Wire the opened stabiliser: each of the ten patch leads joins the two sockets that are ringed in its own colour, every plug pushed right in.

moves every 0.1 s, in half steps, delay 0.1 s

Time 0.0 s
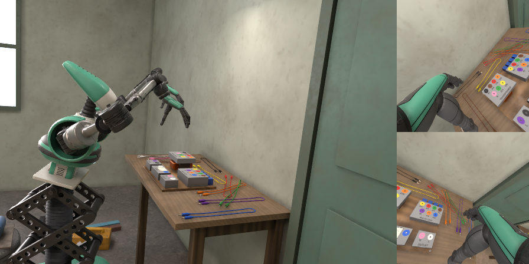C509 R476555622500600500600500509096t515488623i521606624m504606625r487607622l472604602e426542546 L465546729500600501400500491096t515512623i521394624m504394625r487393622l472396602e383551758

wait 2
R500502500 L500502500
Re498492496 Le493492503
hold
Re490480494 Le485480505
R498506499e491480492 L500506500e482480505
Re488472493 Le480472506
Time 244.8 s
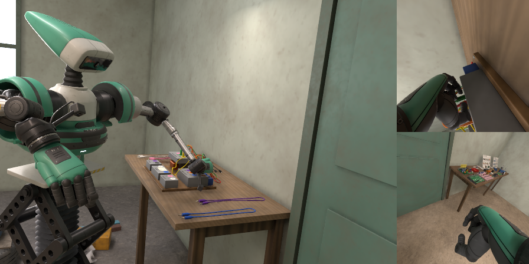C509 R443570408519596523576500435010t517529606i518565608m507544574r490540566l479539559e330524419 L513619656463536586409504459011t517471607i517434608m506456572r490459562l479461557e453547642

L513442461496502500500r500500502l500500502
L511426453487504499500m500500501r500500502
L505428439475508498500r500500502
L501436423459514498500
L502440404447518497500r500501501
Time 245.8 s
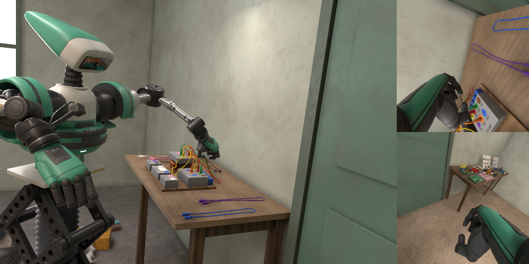C509 R443570408519596523576500435010t517529606i518565608m507544574r490540566l479539559e330524419 L517591617482581555402490482010t517471606i518435608m507457574r490460566l479461560e446525646

L504444389434522496500
L505444387432522495500
L507446388432520495500
L507450396437520495500
L505456406444518495500
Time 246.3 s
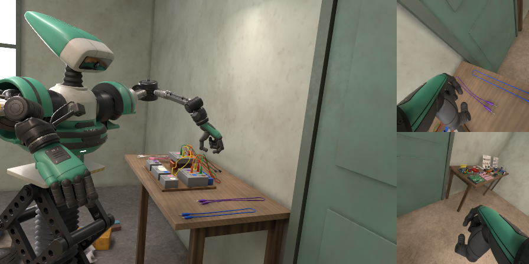C509 R443570408519596523576500435010t517529606i518565608m507544574r490540566l479539559e330524419 L518578586492600504401492507010t517471606i518435608m507457574r490460566l479461560e439520648

L505466428456514496500
L505476451469508497500
L504488472481504500500
hold
hold
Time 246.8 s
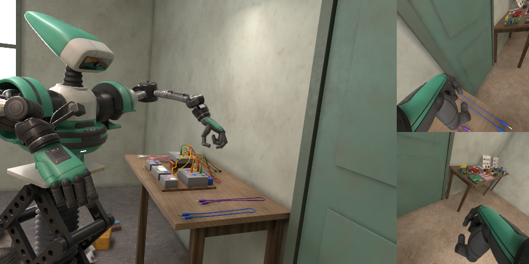C509 R443570408519596523576500435010t517529606i518565608m507544574r490540566l479539559e330524419 L520570568494596472402500519010t517471606i518435608m507457574r490460566l479461560e439522648

hold
hold
B501501505
L500498500 B502504513
B503507523
B504510532
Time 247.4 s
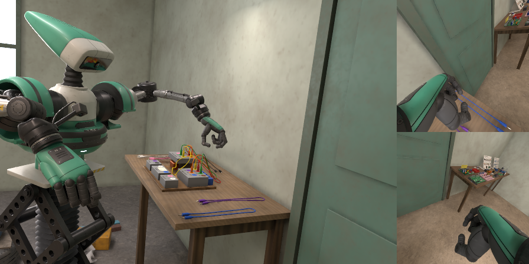C509 R445570409519595523577500437010t517529606i518565608m507544574r490540566l479539559e332524418 L519570570495596471402500518010t517471606i518435608m507457574r490460566l479461560e438522650

B506512541
B507515549
B508517556
B508519563
B509521569
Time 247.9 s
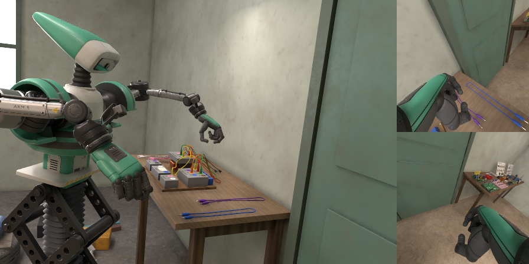C509 R470570425515596526586500449010t517529606i518565608m507544574r490540566l479539559e356524417 L518570595499596470400500502010t517471606i518435608m507457574r490460566l479461560e425522662

B509522575
B510524579
B510525582
B511526584
B511526586
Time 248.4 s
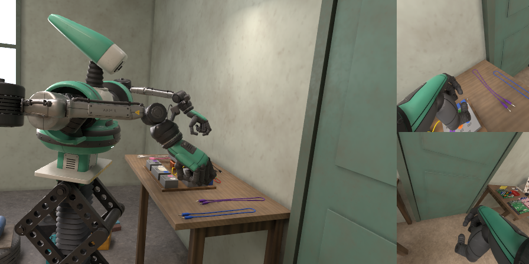C509 R505570461507596529597500475010t517529606i518565608m507544574r490540566l479539559e398524422 L505570638507595471403500475010t517471606i518435608m507457574r490460566l479461560e398522677

B511526586
B511525585
B510525583
B510524580
B510523576
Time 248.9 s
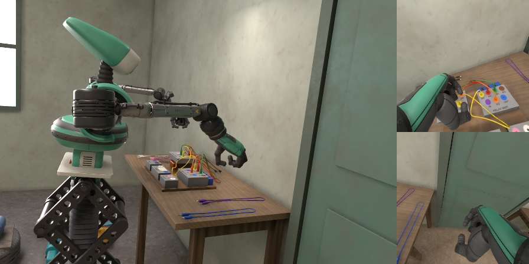C509 R532570512498596529600500505010t517529606i518565608m507544574r490540566l479539559e441524442 L478570681516595475415500447010t517471606i518435608m507457574r490460566l479461560e364522684

B510521572
B509520566
B508518559
B507516552
B506513544
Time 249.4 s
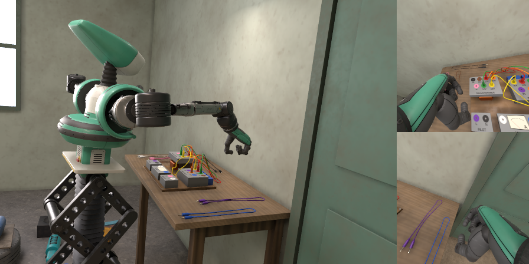C509 R541570557491596528595500530010t517529606i518565608m507544574r490540566l479539559e471524467 L447570708521595479431500428010t517471606i518435608m507457574r490460566l479461560e336522683

B505511536
B503508527
B502505518
B501502508
hold
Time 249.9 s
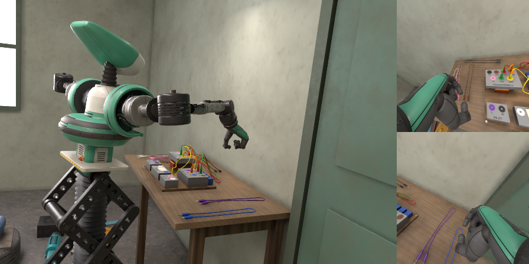C509 R541570580488596527591500541010t517529606i518565608m507544574r490540566l479539559e482524482 L430570718524595482440500420010t517471606i518435608m507457574r490460566l479461560e322522679

hold
R498500503502494501500t499495500i499504499
R493500507502486501500t499490501i499509499
R489502514506474502500t498486503i498514502
R483506520508464503500t497484510i498517511
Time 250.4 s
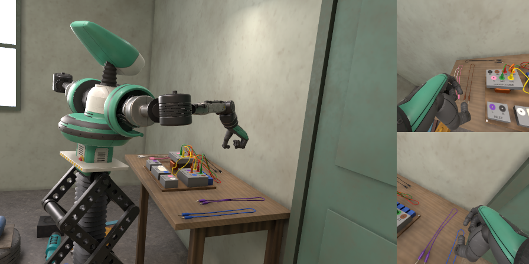C509 R540570581486595527589500546017t517525606i517569607m507544574r490540566l479539559e483524482 L429570717524595482441500420010t517471606i518435608m507457574r490460566l479461560e322522679

R478512527510452504500t499485515i499515516
R475518529511444505500t500491512
R474526533513440506500
R474534533513440506500
R473546535513440506500t500499501
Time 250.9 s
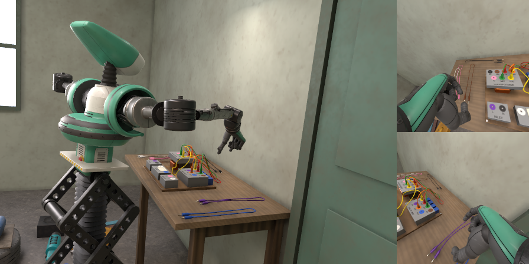C509 R534574587471592526562498578046t515506622i515589624m507544574r490540566l479539559e487529485 L429570717524595482441500420010t517471606i518435608m507457574r490460566l479461560e322522679

R471558534511440505500
R471572534511440505500
R471584534514440504500
R471598534514438504500t499500500
R471606534512440503500
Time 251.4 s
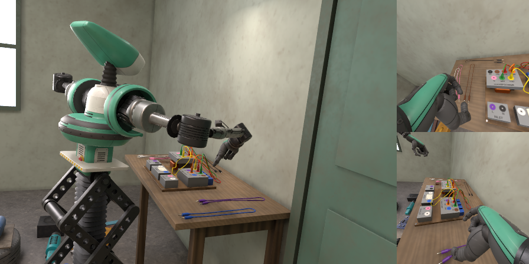C509 R526590596455588515513490599047t515505623i515589624m507544574r490540566l479539559e499542496 L429570718524595482441500420010t517471606i518435608m507457574r490460566l479461560e322522679

R472614532511442505500
R474616531510446504500t499500500e527572593
R477604526508456503500
R484582518507470500500t501500500
R490556508504482500500
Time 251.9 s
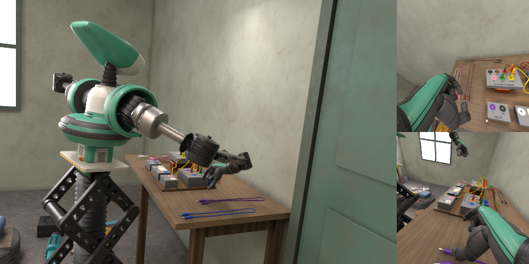C509 R519618603448585499466480592047t514505623i515589624m507544574r490540566l479539559e507562519 L429570718524596482441500420010t517471606i518435608m507457574r490460566l479461560e322522679

R496534502
R500514500
Rt499500500
hold
hold
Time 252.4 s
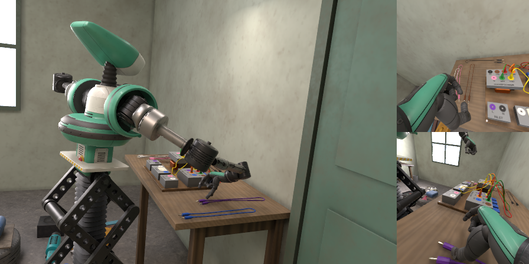C509 R518627604448585497459478588047t514505623i515589624m507544574r490540566l479539559e507567525 L429570718524595482441500420010t517471606i518435608m507457574r490460566l479461560e322522679

Rt501499500
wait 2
R499510502t499500500
R499520502
R497524501
R500520500
R500514500
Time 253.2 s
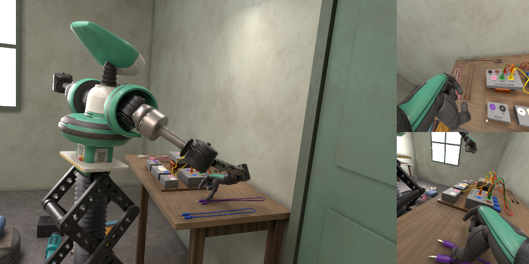C509 R517630605448585497459478588047t514505623i515589624m507544574r490540566l479539559e506568526 L429570718524595482441500420010t517471606i518435608m507457574r490460566l479461560e322522679

R499506502
R493504512
R488504523t499500499
R484504530
R484502533
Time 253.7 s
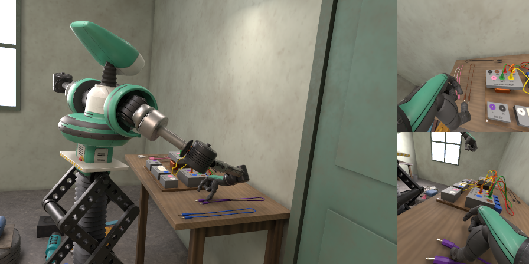C509 R517632607448585497459478589048t516504623i515589624m507544574r490540566l479539559e506569528 L429570717524595482441500420010t517471606i518435608m507457574r490460566l479461560e322522679

R485502531t496501500
R486502529
R490500520t495501500
R496500507500500500500t498502498i500498496
R498502492495506497500t499506492i500492487e502488485
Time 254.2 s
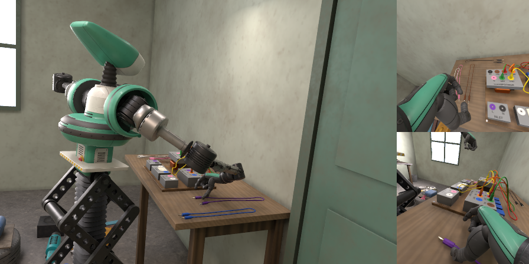C509 R513632614448585496459478589047t516504623i515589624m507544574r490540566l479539559e506570531 L429570717524595482441500420010t517471606i518435608m507457574r490460566l479461560e322522679

R498506480487512494500t501512484i500489484
R500504474483514494500t502512486i501490488
R498506473481514493500t502511492i502490496
R497506475481516493500t501509498i501490500
R498506477483514494500t501508500i501495500
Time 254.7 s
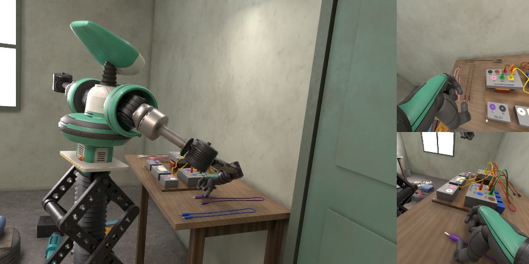C509 R513633609451587491466491594026t516519607i517574608m507544574r490540566l479539559e506567525 L429570717524595482441500420010t517471606i518435608m507457574r490460566l479461560e322522679

R500502486488508497500t500506498i500495497m500500499r500500499l500500499
R502500494t499496500i500497500m500500501r500500499l500499500
Rt500499500i500497501r500499500
Rt501501500r500500501l500500501
Rt501504500i500499500
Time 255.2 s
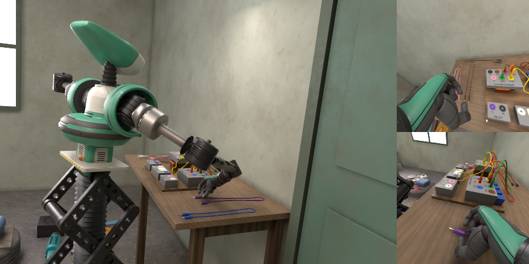C509 R513634606453587487473500596017t516523606i517566608m507544574r490540566l479539559e506565522 L429570718524595482441500420010t517471606i518435608m507457574r490460566l479461560e322522679

Rt500504499i500499499
Rt501509497i502490496m500500498r500500498l500500498
Rt500501500i500499500m499500500r500500499l501500500
R500500500500502500500t500502500i500498500m500500499l501500500
R500508500500504500500t500497502i499505502m500500501r500500501
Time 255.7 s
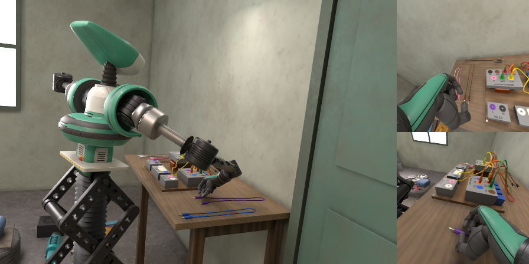C509 R513634606453587487472500596005t518532605i519559606m506544573r490540565l479539559e506565522 L429570718524595482441500420010t517471606i518435608m507457574r490460566l479461560e322522679

R499516502500504500500
R499520502
R500518500
R501514498
R500510500
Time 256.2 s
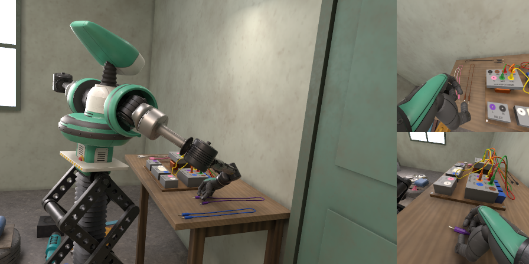C509 R513637606453587488474500597010t518529607i518564608m506544574r490540566l479539559e506566522 L429570718524595482441500420010t517471606i518435608m507457574r490460566l479461560e322522679

hold
hold
Rt499503500i500498500
Rt499505500i500496500
hold
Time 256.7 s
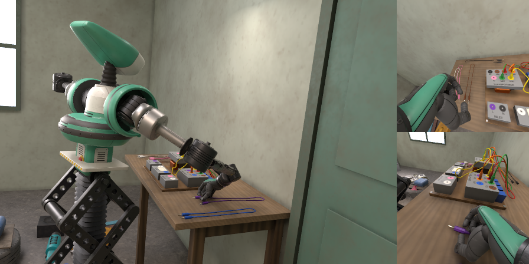C509 R513638606453587488475500597009t518530606i518563607m506544574r490540566l479539559e506567523 L429570717524595482441500420010t517471606i518435608m507457574r490460566l479461560e322522679

Rt499504500i500496501
Ri500496501
Rt499502500i500496500
Ri500495500
Rt500503498i501496498m500500499r500500499
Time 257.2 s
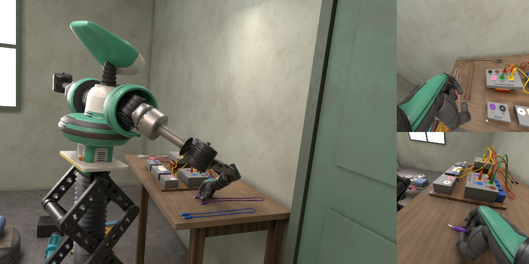C509 R513638606453587488475500597002t518534606i518558608m506544574r490540566l479539559e506567523 L429570718524595482441500420010t517471606i518435608m507457574r490460566l479461560e322522679

Rt501513493i502488493m500500497r500500497l500500498
Rt502521486i504481486
Rt503522486i505480486m500500497r500500497l501500497
Rt503523485i505479485m500500497r500500497
Rt503523486m500500497r500500497l501501497
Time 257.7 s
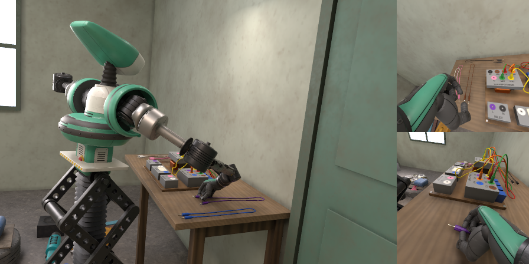C509 R513638606453587488475500597000t518536605i519556606m507544571r490540563l479539557e506567523 L429570718524595482441500420010t517471606i518435608m507457574r490460566l479461560e322522679

Rm500500497r500500497
Rm500500497r500500497l500500498
R501502498i505478485m500500497r500501497l500500498
R500490500499502497500
R496476502500502496500m500500497r500501498l500501498
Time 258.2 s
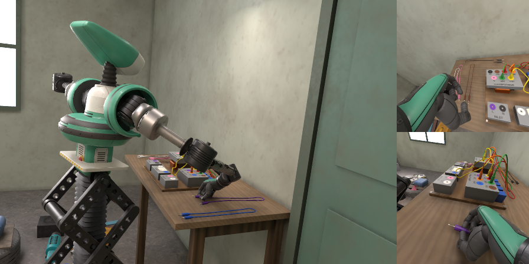C509 R513638606453587488475500597000t518537605i519556607m507544566r490540558l479540553e506567523 L429570718524595482441500420010t517471606i518435608m507457574r490460566l479461560e322522679

R490454512502502485500t504521486i505480485
R482438524503504473500t503517489i504483489m500500497r499501498l500501498
R473426539502506459500t502513493i503487492m500501497
R465420551504508448500t501510495i502490494m500501498l500501499e509450478
R460414560504510441500t502511494i503489493r500502499
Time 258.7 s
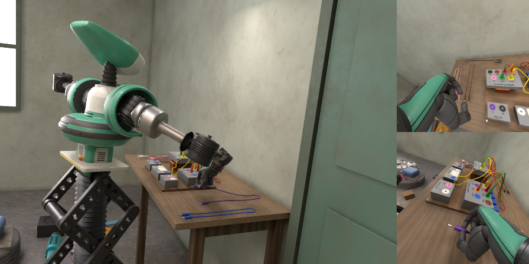C509 R509625612474596491479503598000t518536606i519556607m507545562r490541556l478541551e507560516 L429570717524595482441500420010t517471606i518435608m507457574r490460566l479461560e322522679

R457412565505510439500t502510494i502490494m500500501l500501500
R456412569505510439500t502512493i503489493
R457416572506510438500t502514492i503486492
R461424580507510436500t502512494i503489493
R466432587507510436500t502514492i503487492
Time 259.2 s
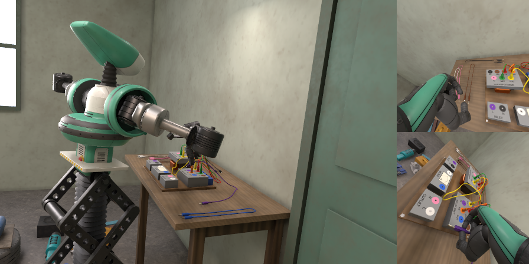C509 R500603630528596496490506599000t518536606i519556607m507545562r490543555l478542550e511554523 L429570717524596482441500420010t517471606i518435608m507457574r490460566l479461560e322522679

R469442594506512438500t502517490i503484490
R472454596505512437500t503519488i504482488
R483476591505512437500t503521487i504480486e480500648
R495500582505510437500t504523484i505479483e469498627
R512532567504510441500
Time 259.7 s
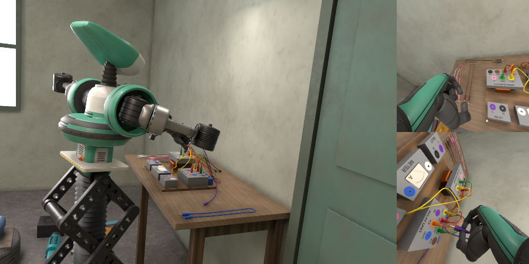C509 R495590653573568496503502600000t518536606i519556608m507545562r490543555l478542550e511556559 L429570718524596482441500420010t517471606i518435608m507457574r490460566l479461560e322522679

R523558550504508448500
R527570532502506459500i505479484
R524566518501502472500
R516550508
R509532501500500496500
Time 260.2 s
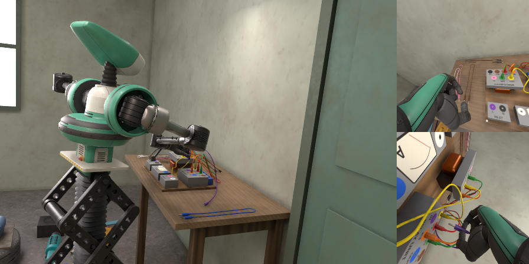C509 R500602663592538493509496600000t519536605i519556607m507545562r490543555l478542550e503561576 L429570718524595482441500420010t517471606i518435608m507457574r490460566l479461560e322522679

R503516499t502519488i504482487
Rt501515491i503485490m500501499r500501499l500500499
Rt501511494i502489493
Rt501510495i502490494
Rl500500501
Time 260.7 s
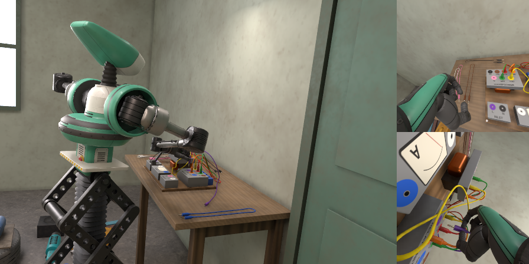C509 R501605664593537493509496600000t518535606i523556608m507546561r490544555l478542550e501563576 L429570718524595482441500420010t517471606i518435608m507457574r490460566l479461560e322522679

Rt502511494i498490493m500499501r500500501
hold
hold
hold
hold
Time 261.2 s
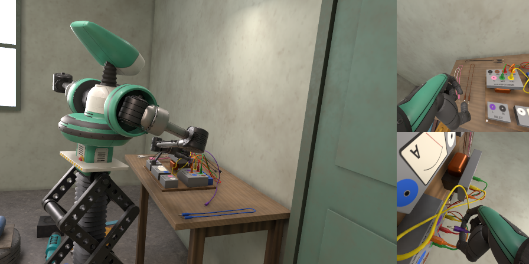C509 R501605664593537493509496600000t517535606i522556607m507545562r490544555l477542551e502563576 L429570718524595482441500420010t517471606i518435608m507457574r490460566l479461560e322522679

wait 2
Rt503511494l501500500
hold
R500500500
R500512500507490500500e506496490
R499524502516480501500
R500526500514484500500
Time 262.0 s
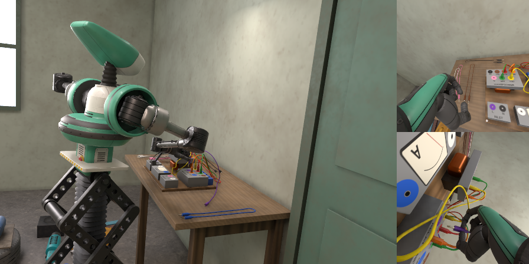C509 R501606664593537496506494600000t518535606i522556607m507545562r490544556l478542551e502563575 L429570718524595482441500420010t517471606i518435608m507457574r490460566l479461560e322522679

R500522500t504511494
R500512500502498501500
hold
R500500500
hold
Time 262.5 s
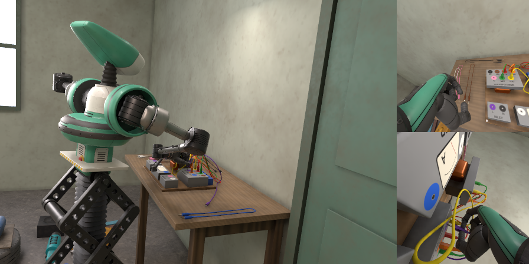C509 R501611664593537506499487599000t519535606i522556607m507545562r490544556l478542551e503564572 L429570718524595482441500420010t517471606i518435608m507457574r490460566l479461560e322522679

hold
R498498499489500498500
R498498499482500495500
R500502500485500498500
R500506500
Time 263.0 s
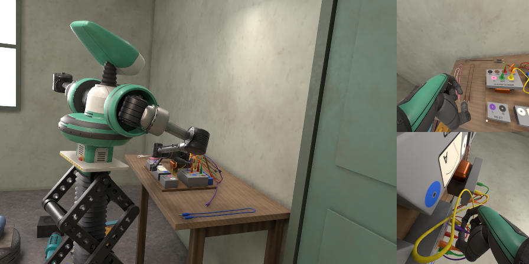C509 R501611664593536503499494600000t520535606i522556608m507545562r490544556l478542551e503564573 L429570718524595482441500420010t517471606i518435608m507457574r490460566l479461560e322522679

R498508499
R498508499t503513494i500488493
Rt503515492i500486491
Rt504518490i502485490
R500506500t504520488i504484489
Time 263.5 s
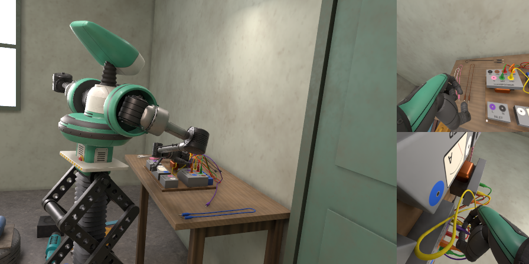C509 R501611664593536502499497600000t519535606i519556607m507545562r490544556l478542551e502564574 L429570717524595482441500420010t517471606i518435608m507457574r490460566l479461560e322522679

Rt505522487i505482487
Rt505524485i505480485
hold
hold
hold
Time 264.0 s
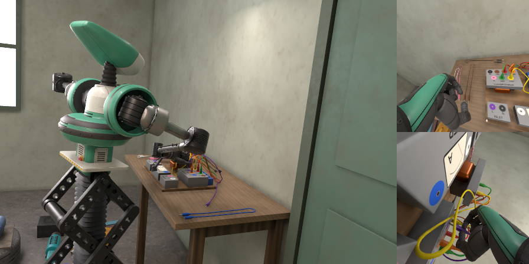C509 R500611664593536502499497600000t519536606i519556607m507545562r490544556l478542551e502564574 L429570717524595482441500420010t517471606i518435608m507457574r490460566l479461560e322522679

R500492500
R500478500
R502466501t503521486i505480486
R500468500t501516490i504484489m500501499r499500499e508482503
R501478498t500512494i503487492m500501498l500500499
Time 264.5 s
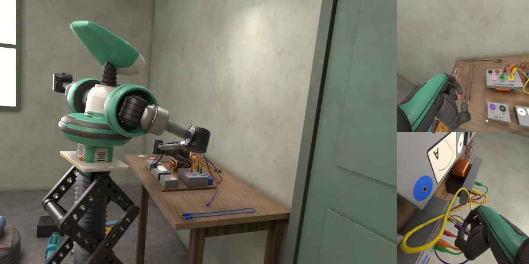C509 R501607664593536502499497600000t522537605i519556608m507545562r490544556l478542551e503563573 L429570718524595482441500420010t517471606i518435608m507457574r490460566l479461560e322522679

Rt499509496i502490494m500501499
hold
Rt499509495m500499501l500500501
hold
hold
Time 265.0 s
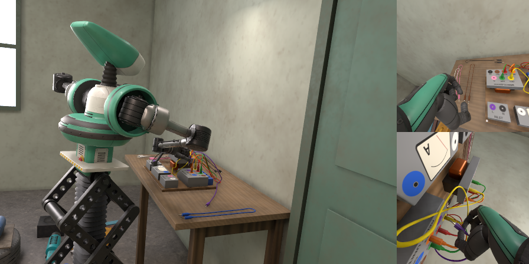C509 R501605664593536502499497600000t522536606i518556608m507545561r489544555l477542550e504561573 L429570718524595482441500420010t517471606i518435608m507457574r490460566l479461560e322522679

hold
R499506502489500491500m500500501r500500501
R501514503477500483500
R502516504471500482500
R503516502473500483500
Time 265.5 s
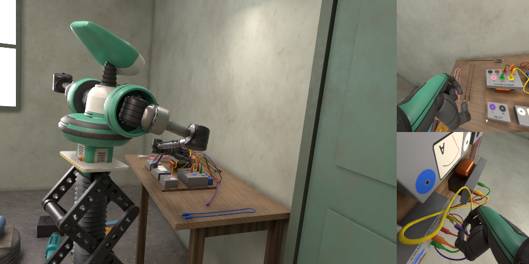C509 R501607664596529499499507600000t522536606i519556608m507545563r489544556l477542551e503561576 L429570718524595482441500420010t517471606i518435608m507457574r490460566l479461560e322522679

R502516501483498489500
R498518499
R498510499
R500504500500500500500
hold
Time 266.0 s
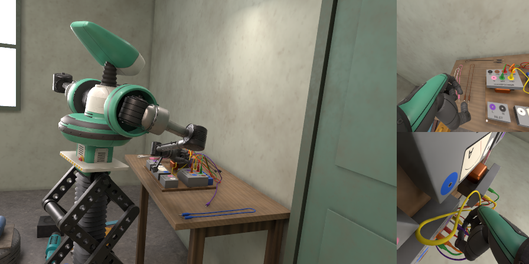C509 R501610664597523497499517599000t522536606i519556608m507545563r489544556l477542551e501562579 L429570718524595482441500420010t517471606i518435608m507457574r490460566l479461560e322522679

Rt498509495i502489493
hold
hold
hold
hold
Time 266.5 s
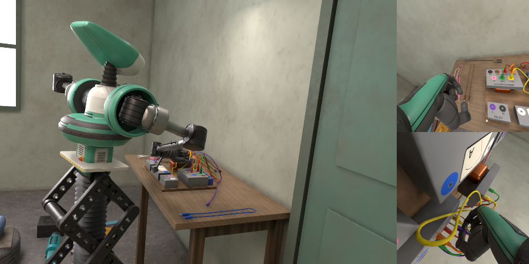C509 R501610664597522497499517599000t520536606i519556608m507545563r489544556l477542551e501562579 L429570718524595482441500420010t517471606i518435608m507457574r490460566l479461560e322522679

hold
R498500499502500501500
R498502499512500507500
R497506498520500513500e504504486
R497508498517500511500
R498508499
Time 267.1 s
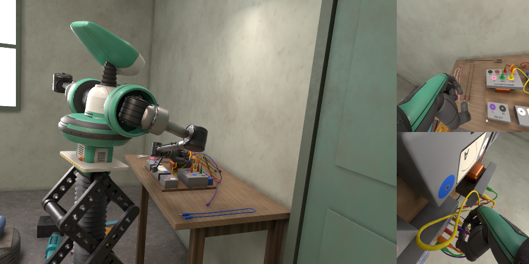C509 R501611664596527499499510600000t519536606i519556608m507545563r489544556l477542551e501562577 L429570718524595482441500420010t517471606i518435608m507457574r490460566l479461560e322522679

R500508500
R500506500
hold
Rt501513493i503487491
Rt501515491i503485489
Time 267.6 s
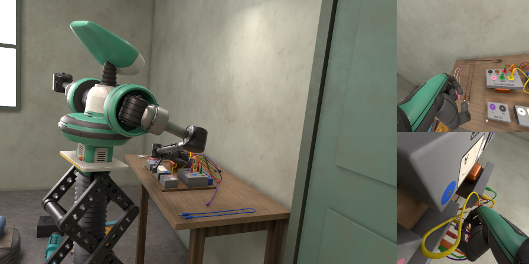C509 R500612664596529500498506600000t519536606i519556608m507545563r489544556l477542551e501563577 L429570718524595482441500420010t517471606i518435608m507457574r490460566l479461560e322522679

Rt502517490i504483488
Rt502519488i505481485
Rt502522486i505479483
Rt503523485i506478482
R501504498
